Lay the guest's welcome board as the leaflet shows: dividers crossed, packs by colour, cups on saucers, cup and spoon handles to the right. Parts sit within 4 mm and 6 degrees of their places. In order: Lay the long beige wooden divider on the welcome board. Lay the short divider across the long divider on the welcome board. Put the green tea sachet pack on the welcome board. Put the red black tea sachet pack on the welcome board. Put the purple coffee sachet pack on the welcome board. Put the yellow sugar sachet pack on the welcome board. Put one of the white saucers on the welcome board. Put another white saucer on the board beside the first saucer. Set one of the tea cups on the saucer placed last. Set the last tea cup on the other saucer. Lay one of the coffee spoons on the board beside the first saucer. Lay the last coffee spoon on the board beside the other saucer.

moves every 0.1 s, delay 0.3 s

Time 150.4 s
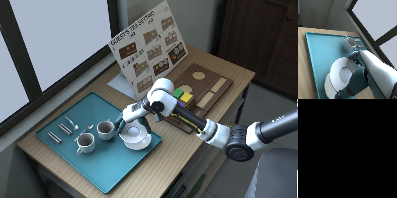C547 R481745440497600496400497498096t515486622i521606624m504605625r488602621l472601604e572724410

R544482553500515500500t500505501m500497501
R544484553500515500500
R545486553500515500500
R545490553500515500500
R545494555500515500500
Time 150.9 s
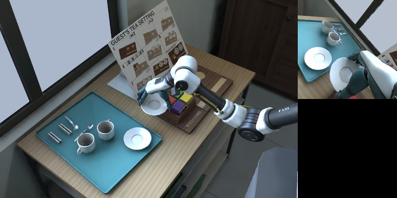C547 R503736470496600496403497525096t515486622i521607624m504605625r488602621l472601604e593725438

R544502554500515500500
R543512551500515500500
R539523546500513500500
R529535535500510500500
R519542523501507500500
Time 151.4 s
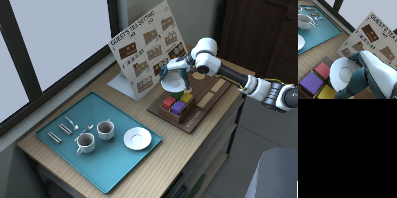C547 R523735497495600497413497549096t516486622i521607624m504605626r488602621l472601604e619712459

R510539510
R504528503
R501514499
hold
hold
